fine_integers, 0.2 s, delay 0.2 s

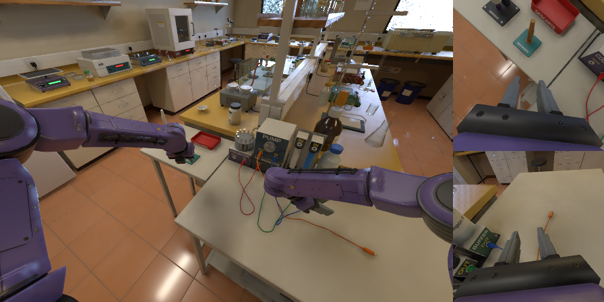R 524 -232 915, 12 -86 -50, -99 -14 0, 36. L 610 314 935, 46 13 -88, 29 -96 0, 36. Base. Camera 133 21 1423, 75 18 -64, 24 -97 0
52384,-23160,91453,17094,-14891,9863,3638,60955,31425,93491,-29487,-4314,-7503,3639,0,0,0

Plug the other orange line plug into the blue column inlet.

47695,-33312,87544,13080,-17455,7569,3638,60937,31389,93525,-29476,-4313,-7502,3639,-8,0,-2
